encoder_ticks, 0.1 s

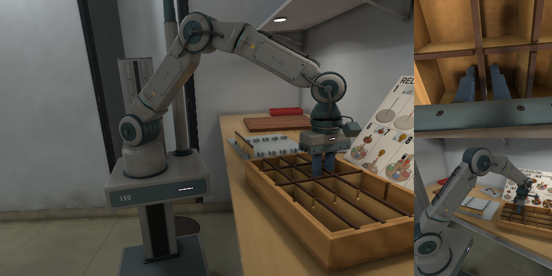R joints -52 38 0 83 0 58 51, 417 465 38, 0 1 -100, 2 -100 -1, 21. Torso joints 408. Base. Camera 900 85 313, -95 17 -27, 20 98 -6
1455,2484,2053,2995,2046,2706,2633,21,408,0,0,2048

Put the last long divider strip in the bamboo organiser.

1455,2485,2053,2993,2045,2707,2633,22,408,0,0,2048
